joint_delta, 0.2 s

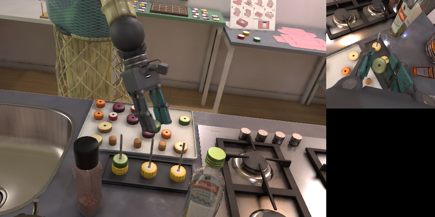R joints 129 -2 5 85 24 -11 146, 981 -124 157, 55 16 -82, 27 -96 0, 40. Torso joints 718. Base. Camera 1476 -419 592, -70 44 -56, 46 88 11

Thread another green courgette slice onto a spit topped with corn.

R505510489487497480491499 B500500500
